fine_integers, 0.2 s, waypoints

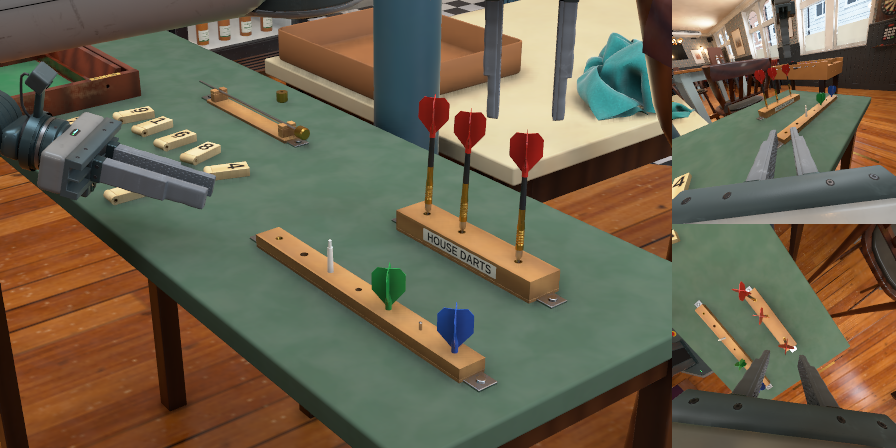R 800 -193 1054, 0 0 -100, 80 -60 1, 52. L 544 60 921, 77 -59 -26, -61 -80 0, 24. Base. Camera 156 -1024 1432, 41 80 -44, 88 -47 -2
80043,-19292,105368,28088,13942,10,5182,54394,5951,92126,21092,-7111,16140,2396,0,0,0

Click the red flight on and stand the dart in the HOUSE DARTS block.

77642,-19725,108965,28088,13941,-18,5182,54385,5951,92127,21096,-7111,16136,2395,-4,6,1
